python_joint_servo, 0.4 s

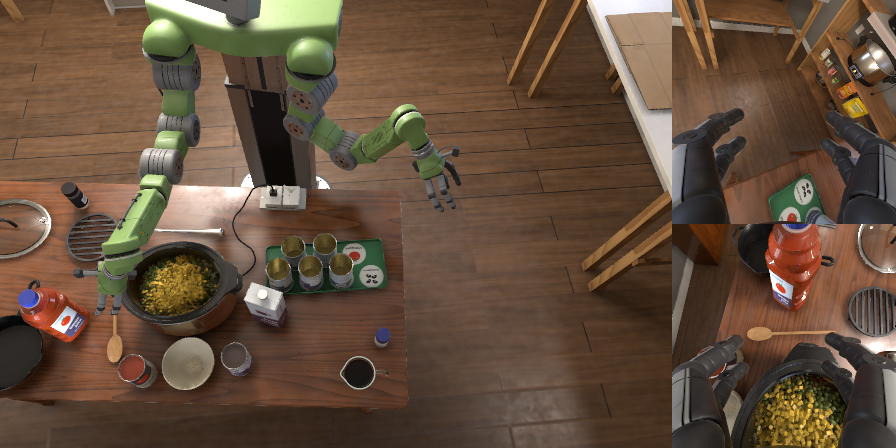R joints -5 47 49 19 104 130 -71, 704 -262 254, 17 -46 -87, -94 -35 0, 91, tips 18 -53 147, 18 54 146, -18 53 147, -18 -53 147. L joints 69 -13 70 96 136 138 -118, 282 625 303, 38 60 -70, 92 -17 35, 91, tips 18 54 146, 18 -53 147, -18 -54 147, -18 54 146. Torso joints 624. Base. Camera 1041 411 1551, -44 -7 -90, -16 99 1
right.servo_j([-0.090, 0.812, 0.850, 0.323, 1.812, 2.263, -1.247])
right.gripper.move(0.091)
right.move_thumb(0.018, -0.053, 0.147)
right.move_index(0.018, 0.054, 0.146)
right.move_middle(-0.018, 0.053, 0.147)
right.move_ring(-0.018, -0.053, 0.147)
left.servo_j([1.211, -0.224, 1.223, 1.669, 2.377, 2.405, -2.065])
left.gripper.move(0.091)
left.move_thumb(0.018, 0.054, 0.146)
left.move_index(0.018, -0.053, 0.147)
left.move_middle(-0.018, -0.054, 0.147)
left.move_ring(-0.018, 0.054, 0.146)
torso.move(0.624)
base.move(0.000, 0.000, 0.000)

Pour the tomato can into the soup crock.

right.servo_j([-0.090, 0.800, 0.866, 0.325, 1.808, 2.269, -1.253])
right.gripper.move(0.092)
right.move_index(0.018, 0.054, 0.147)
right.move_middle(-0.018, 0.054, 0.146)
left.servo_j([1.218, -0.226, 1.224, 1.671, 2.381, 2.407, -2.068])
left.gripper.move(0.090)
left.move_middle(-0.018, -0.054, 0.146)
base.move(0.072, -0.018, 0.125)
